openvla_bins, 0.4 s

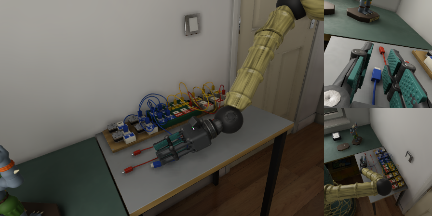R 2 138 601, -90 44 -2, -23 -43 87, 28. Base. Camera 1174, -11 -88 -46

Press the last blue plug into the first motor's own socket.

128 131 130 126 128 133 63 128 128 128
